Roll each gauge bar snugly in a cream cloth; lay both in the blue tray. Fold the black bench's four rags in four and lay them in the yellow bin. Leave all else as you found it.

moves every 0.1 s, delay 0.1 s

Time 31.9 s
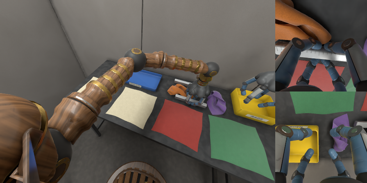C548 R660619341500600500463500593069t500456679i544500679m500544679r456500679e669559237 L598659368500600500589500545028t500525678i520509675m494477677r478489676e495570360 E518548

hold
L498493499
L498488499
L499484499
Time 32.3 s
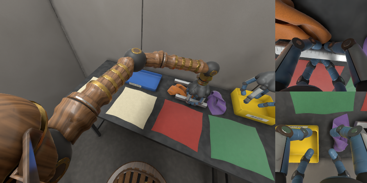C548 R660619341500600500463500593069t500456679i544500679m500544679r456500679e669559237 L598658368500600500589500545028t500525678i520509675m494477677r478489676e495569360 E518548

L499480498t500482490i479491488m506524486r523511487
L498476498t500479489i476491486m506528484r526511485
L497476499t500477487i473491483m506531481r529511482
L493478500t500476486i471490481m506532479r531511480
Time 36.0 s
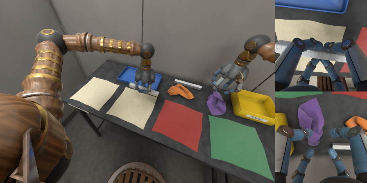C548 R634626370500600499463501593066t500457679i543500679m500543679r457500679e661561269 L509637378501600500589499545026t500524677i518511674m493478677r479488676e408552365 E518548

R487503514 L459498504
R486504514 L459499504
R487504514 L460500504
R487505514501500499500 L461501504500499501500
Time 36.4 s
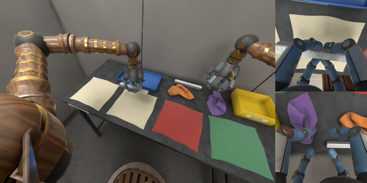C548 R628628377500600499463501593066t500457679i543500679m500543679r457500679e658563276 L492637380501600500589499545026t500524677i518510675m493478677r479488676e392551358 E518548

R487505514502501499500e491501514 L460502503
R488505514503501499500 L460503503500499501500i480478487m507529482r526521484
R488505514503500499500 L461503503
R488506514503500499500 L461504502500499501500
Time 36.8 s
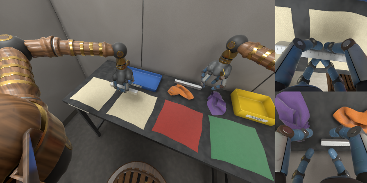C548 R623631384501600502464499593066t500457679i543500679m500543679r457500679e654564282 L474639382500600500589500546026t500524677i518510675m493478677r479488676e378551349 E518548

R489506514503501499500 L461505502
R489506514503501499500 L462506503500498501500
R489507514503500499500 L461507503
R490508514503500499500 L461507502499499501500e478509479
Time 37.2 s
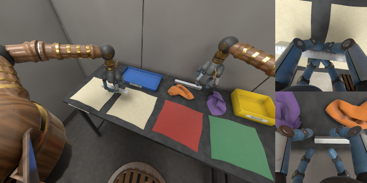C548 R618634391503600506464496593066t500457679i543500679m500543679r457500679e651566287 L457643384500600500588500548026t500524677i518510675m493478677r479488676e367552339 E518548

R490508513503500499500 L462507502500499501500e482509481
R489507513503500499500 L462507502500498501500e482507480
R490507514503501499500 L462507502e485504481
R490507514503501499500 L462507502500499501500e486502481
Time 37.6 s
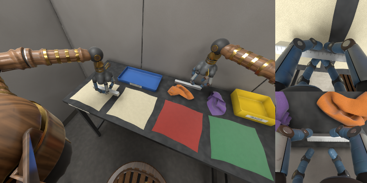C548 R614638398505599509465493593066t500457679i543500679m500543679r457500679e647568292 L440647385499600499587501550026t500524677i518510675m493478677r479488676e357556328 E518548

R491507514503500499500 L462507503500499501500i480477487m508529481r526522483
R491507514503500499500e488503513 L462506503500499501500
R491508513503501499500e488502513 L463506502500499501500
R491506511503500499500 L468505501
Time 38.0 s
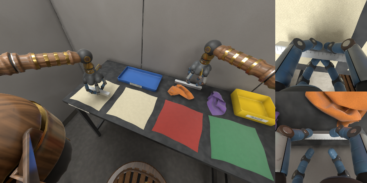C548 R609642405506599513465490593066t500457679i543500679m500543679r457500679e643570298 L422651387499600498586502551026t500524677i518510675m493478677r479489676e350557319 E518548

R493505508502500499500 L474504500500499500500
R496503506 L482502500
R497502504502500500500 L488501500501499501500
L494499500
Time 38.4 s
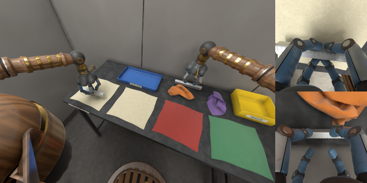C548 R607644410507599515465489593066t500457679i543500679m500543679r457500679e640571301 L412654388499600498585502552026t500524677i518510675m493478677r479489676e347558312 E518548

hold
R501499499500500500500
hold
hold
